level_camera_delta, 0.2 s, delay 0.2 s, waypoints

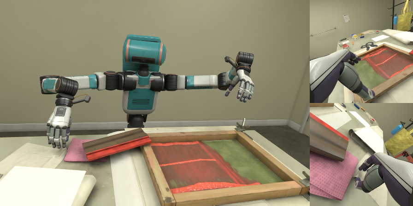R -310 480 800, 1 100 0, 6 0 -100, 31, tips 16 31 119, 21 73 123, 4 81 122, -13 82 120, -27 83 106. L 386 283 991, -39 89 -22, -16 17 97, 93, tips 15 10 122, 21 -103 119, 4 -105 123, -13 -106 119, -28 -102 98. Camera 504, 3 34 94, 100 -10 0

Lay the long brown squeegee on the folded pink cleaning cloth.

R505488504496498498529t499479503i500512500m500504501r500503500l500503499 L501501500
